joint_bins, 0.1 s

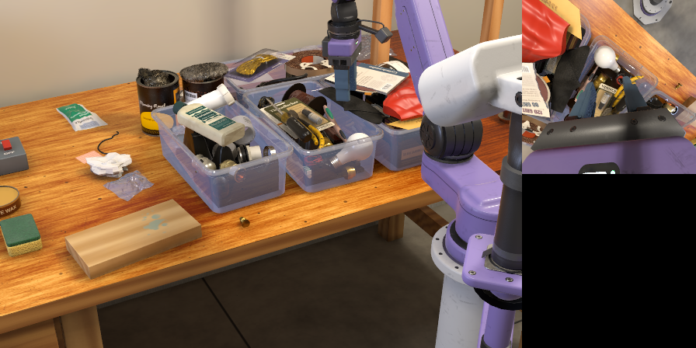R joints 52 0 38 82 -3 62 -51, 337 -463 208, -6 0 -100, 0 100 0, 49. Camera -4 1014 876, 30 -81 -50, -94 -33 -2

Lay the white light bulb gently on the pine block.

129 129 132 133 128 119 128 182
